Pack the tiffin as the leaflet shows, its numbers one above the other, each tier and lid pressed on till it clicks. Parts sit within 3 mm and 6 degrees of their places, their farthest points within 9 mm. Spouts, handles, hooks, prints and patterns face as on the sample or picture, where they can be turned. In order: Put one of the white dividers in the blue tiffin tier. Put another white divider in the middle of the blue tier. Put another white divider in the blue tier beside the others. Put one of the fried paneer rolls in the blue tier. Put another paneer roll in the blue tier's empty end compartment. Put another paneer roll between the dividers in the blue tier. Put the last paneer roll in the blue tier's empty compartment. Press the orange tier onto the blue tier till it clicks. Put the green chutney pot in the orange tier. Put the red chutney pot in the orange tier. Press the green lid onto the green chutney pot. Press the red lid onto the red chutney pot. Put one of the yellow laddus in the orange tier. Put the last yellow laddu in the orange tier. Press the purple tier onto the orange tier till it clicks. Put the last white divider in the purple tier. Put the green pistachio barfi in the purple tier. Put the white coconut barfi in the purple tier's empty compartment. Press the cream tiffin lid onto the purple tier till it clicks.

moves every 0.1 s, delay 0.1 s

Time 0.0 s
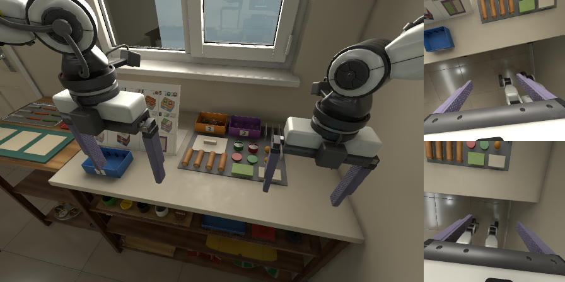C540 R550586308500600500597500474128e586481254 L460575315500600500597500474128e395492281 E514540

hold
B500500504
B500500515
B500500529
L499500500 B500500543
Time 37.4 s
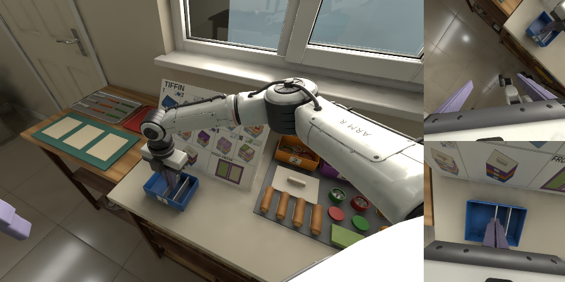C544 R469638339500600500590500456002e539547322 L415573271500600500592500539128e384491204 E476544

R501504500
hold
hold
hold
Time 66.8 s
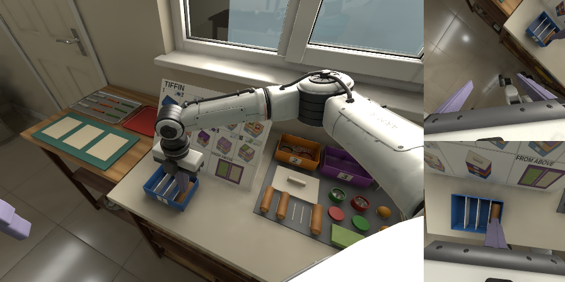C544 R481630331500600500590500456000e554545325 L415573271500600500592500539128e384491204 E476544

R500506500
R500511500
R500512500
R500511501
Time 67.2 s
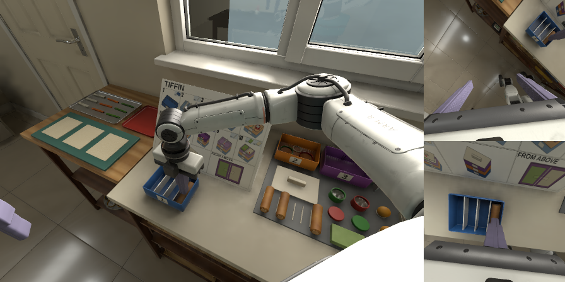C544 R481633331500600500590500456000e553547325 L415573271500600500592500539128e384491204 E476544

R500508500
R500505500
hold
hold
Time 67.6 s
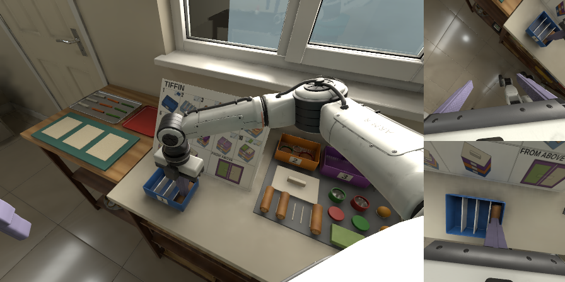C544 R481636331500600500590500456000e553548324 L415573271500600500592500539128e384491204 E476544

R501501502
R502501503
R502501504
R502501504
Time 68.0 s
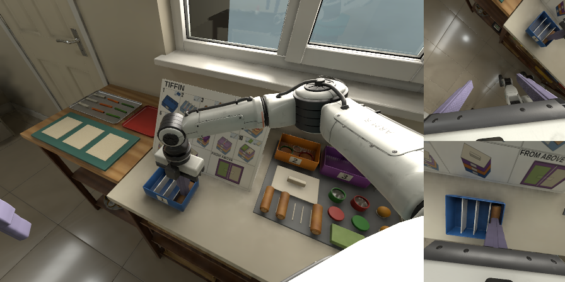C544 R481636332500600500590500456000e553548324 L415573271500600500592500539128e384491204 E476544

hold
R501499501
R500492500
R500485501500500500540
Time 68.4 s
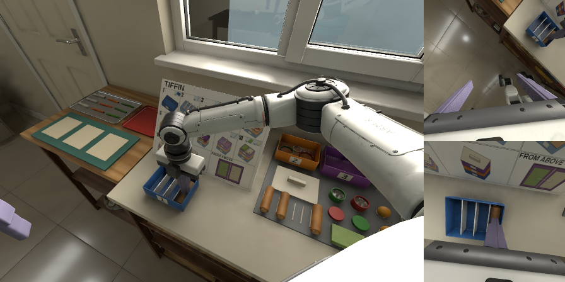C544 R482635333500600500590499456000e554548324 L415573271500600500592500539128e384491204 E476544

R503484507
R506487513
R507491515
R506495512
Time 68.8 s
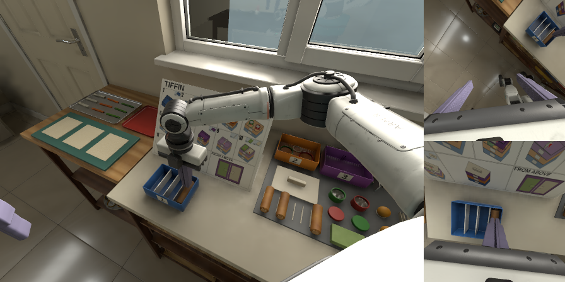C544 R484629337500600500590500456023e556545325 L415573271500600500592500539128e384491204 E476544

R503498507
hold
hold
hold
hold
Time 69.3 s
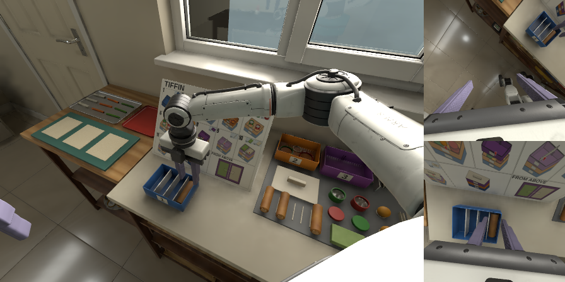C544 R485628339500600500590500456040e557544325 L415573271500600500592500539128e384491204 E476544

hold
R507498494499500501497
R516496488497500501500
R527494482495500502500e531494500
R535493477493501503500
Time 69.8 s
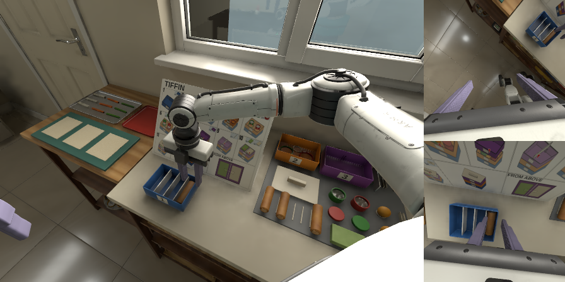C544 R489627335499600497590500456037e565543325 L415573271500600500592500539128e384491204 E476544

R540493477492501504500
R544494480491500504500
R546495484491500503500
R547497486491500503500
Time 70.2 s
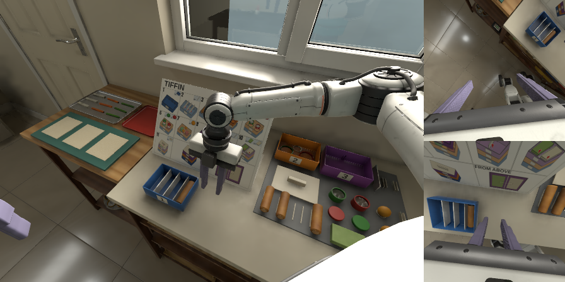C544 R508624326492599486590501456037e588542320 L415573271500600500592500539128e384491204 E476544

R548498489492500503500
R548499492492500503500
R548500494492500503500e537495475
R548500496492500503500e534493474
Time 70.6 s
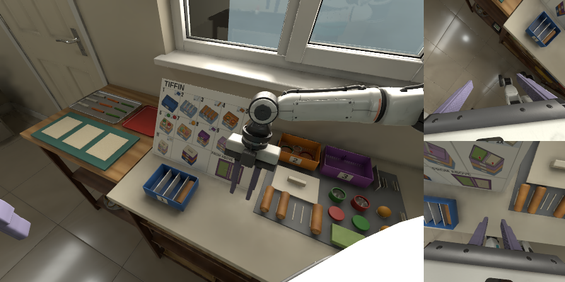C544 R529623321487596474589500455037e608541308 L415573271500600500592500539128e384491204 E476544

R548501500492500503500
R547504505491500503500
R544506510492500503500
R540508513493500503500
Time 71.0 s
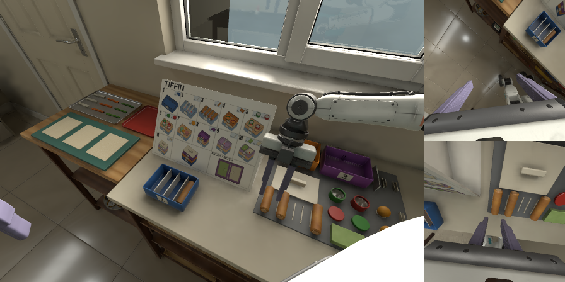C544 R548624321482591464589500455037e616541300 L415573271500600500592500539128e384491204 E476544

R528513510495500502500
R515516506
R505511503
hold
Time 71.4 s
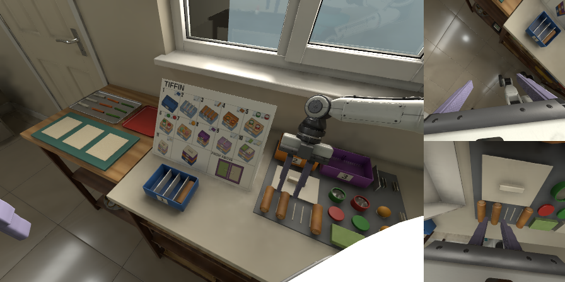C544 R561629325478587457589500455037e618542299 L415573271500600500592500539128e384491204 E476544

R500501500500500500500
hold
R500500500
R500501500
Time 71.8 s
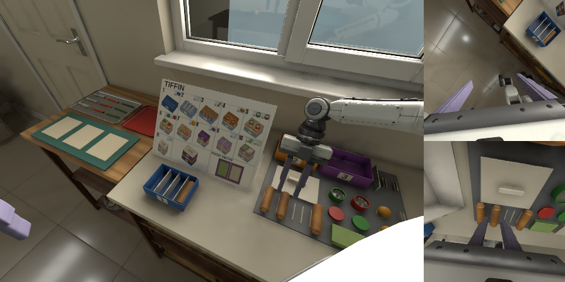C544 R561630325478587457589500455037e617542299 L415573271500600500592500539128e384491204 E476544

R501508499
R501516499
R501518500
R500516500500500500492
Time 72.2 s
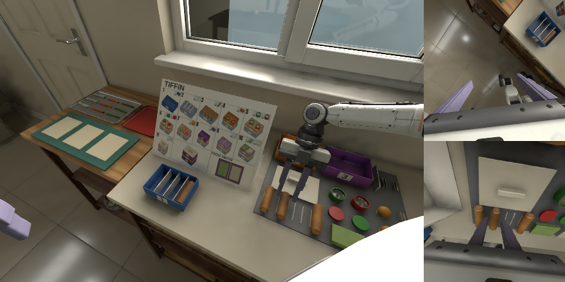C544 R561636325478587457589500455037e616544300 L415573271500600500592500539128e384491204 E476544

R500513499
R500510500
hold
R500501500
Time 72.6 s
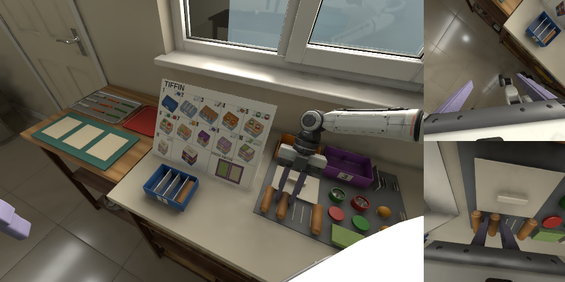C544 R561640325478587457589500455029e615545301 L415573271500600500592500539128e384491204 E476544

R500500500
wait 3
R500500500500501500497
R500500500500501500496
hold
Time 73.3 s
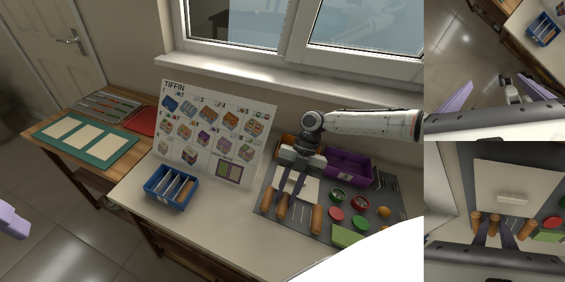C544 R561640325478587457589500454029e615545301 L415573271500600500592500539128e384491204 E476544

hold
hold
hold
hold
hold
